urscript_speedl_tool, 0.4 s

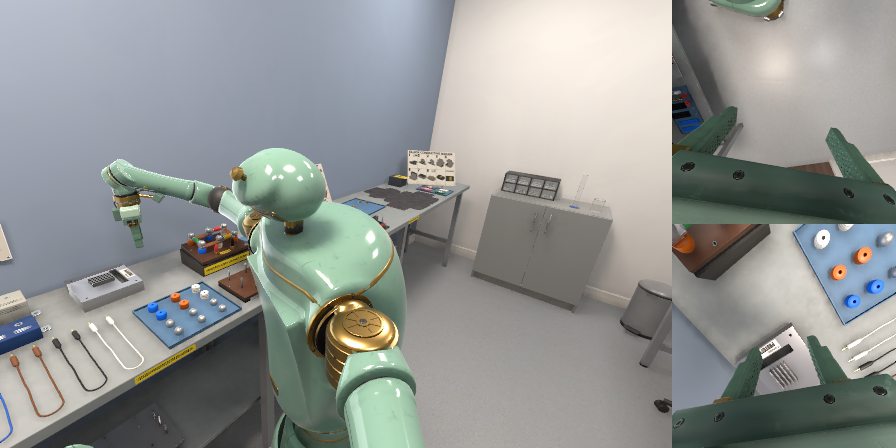R -597 453 909, 7 100 2, 52 -2 -86, 56. L -189 505 131, -1 100 0, 48 0 -88, 110. Base. Camera 627, 2 37 93, 100 -7 0

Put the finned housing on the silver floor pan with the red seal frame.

speedl(in_tool([-0.001, 0.000, 0.000, 0.00, 0.00, 0.00]), a=5) # right
rq_move(125) # right
speedl(in_tool([0.000, 0.000, 0.000, 0.00, 0.00, 0.00]), a=5) # left
rq_move(0) # left
set_base([0.030, 0.020, 0.082])
